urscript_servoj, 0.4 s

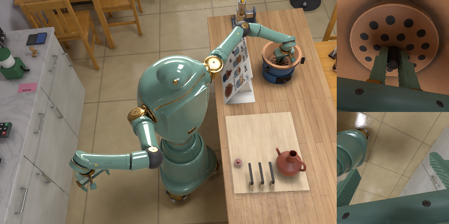R joints 119 14 62 102 13 134 6, 195 -579 432, 0 0 -100, 0 -100 0, 110. L joints 84 111 -103 74 -114 86 -89, 130 757 126, -18 9 -98, -47 -88 0, 17. Torso joints 343. Base. Camera 935 -538 1821, -49 26 -84, 62 78 -12
servoj([2.0831, 0.2362, 1.0807, 1.7792, 0.2309, 2.3316, 0.0997]) # right
rq_move(0) # right
servoj([1.4639, 1.9305, -1.7960, 1.2877, -1.9979, 1.5050, -1.5541]) # left
rq_move(215) # left
set_torso([0.343])
set_base([0.000, 0.000, 0.0000])

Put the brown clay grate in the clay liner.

servoj([2.0826, 0.2341, 1.0799, 1.7811, 0.2304, 2.3314, 0.0996]) # right
servoj([1.4705, 1.9177, -1.8263, 1.2732, -1.9788, 1.4769, -1.5452]) # left
rq_move(255) # left
set_base([0.000, 0.000, 0.0003])
